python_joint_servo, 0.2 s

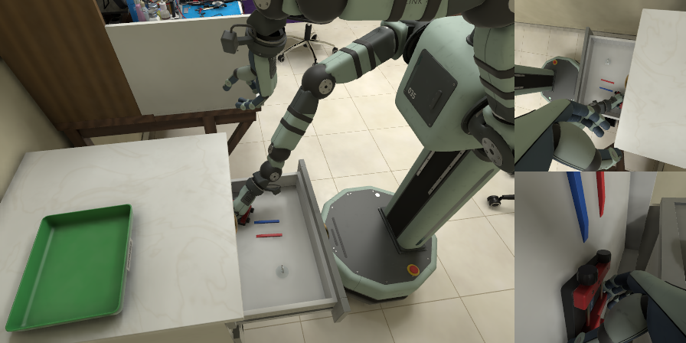R joints 79 -14 14 51 0 27 -79, 633 8 17, 63 -28 -72, 42 91 1, 65, tips 14 -2 105, 18 76 105, 4 75 106, -10 70 102. L joints 150 -11 0 67 -43 -64 -159, 582 54 514, 67 -39 -63, 57 -26 78, 26, tips 13 -20 105, 20 -58 105, 5 -58 105, -8 -34 55. Torso joints 618. Camera 596 516 851, -7 -62 -78, -99 13 -1
right.servo_j([1.372, -0.241, 0.252, 0.898, -0.005, 0.465, -1.371])
right.gripper.move(0.065)
right.move_thumb(0.014, -0.002, 0.105)
right.move_index(0.018, 0.076, 0.105)
right.move_middle(0.004, 0.075, 0.106)
right.move_ring(-0.010, 0.070, 0.102)
left.servo_j([2.627, -0.187, -0.006, 1.164, -0.755, -1.123, -2.778])
left.gripper.move(0.026)
left.move_thumb(0.013, -0.020, 0.105)
left.move_index(0.020, -0.058, 0.105)
left.move_middle(0.005, -0.058, 0.105)
left.move_ring(-0.008, -0.034, 0.055)
torso.move(0.618)

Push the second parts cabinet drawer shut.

right.servo_j([1.351, -0.244, 0.245, 0.873, -0.009, 0.464, -1.374])
right.gripper.move(0.050)
right.move_thumb(0.012, 0.030, 0.104)
right.move_index(0.017, 0.052, 0.103)
right.move_middle(0.004, 0.062, 0.104)
left.servo_j([2.627, -0.187, -0.007, 1.165, -0.755, -1.123, -2.778])
left.move_index(0.020, -0.058, 0.106)
left.move_middle(0.005, -0.059, 0.106)
